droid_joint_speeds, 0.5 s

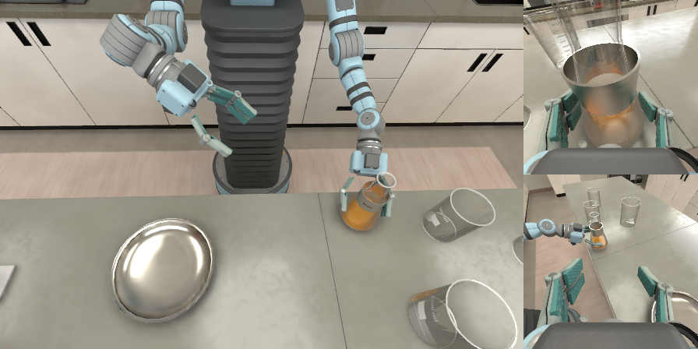R joints 57 0 64 48 -91 -51, 598 -41 261, 33 75 -58, 91 -41 -1, 88. L joints 38 11 41 59 -22 -63, 670 273 49, 89 -15 -42, -22 -97 -11, 88. Torso joints 471. Camera 937 -15 628, -55 4 -84, 4 100 3

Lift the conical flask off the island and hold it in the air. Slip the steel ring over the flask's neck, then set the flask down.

[0.01, 0.00, -0.02, 0.00, 0.01, -0.01, 0.27, 0.01, -0.01, -0.04, 0.01, 0.03, -0.01, 0.50, 0.000]
